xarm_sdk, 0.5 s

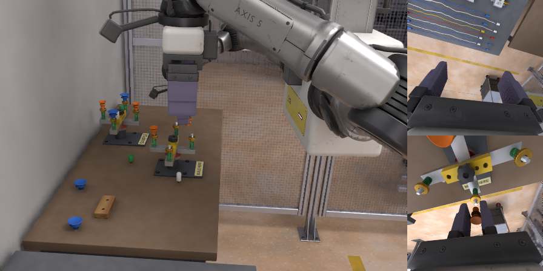R 372 -337 1041, -17 3 -99, -19 -98 0, 20. L 380 440 1387, 0 0 -100, 0 -100 0, 94. Base. Camera 379 1058 1592, -5 -92 -40, -100 4 4
right.set_servo_cartesian([372.4, -336.6, 1041.3, 179.9, 9.8, -11.3])
right.set_gripper_position(183)
left.set_servo_cartesian([379.9, 439.7, 1386.6, -180.0, 0.0, 0.0])
left.set_gripper_position(850)
base.move(0.0, 0.0, 0.0)

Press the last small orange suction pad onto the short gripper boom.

right.set_servo_cartesian([356.7, -330.4, 1020.7, 180.1, 9.9, -5.1])
right.set_gripper_position(4)
left.set_servo_cartesian([380.2, 439.7, 1386.8, -180.0, 0.0, 0.0])
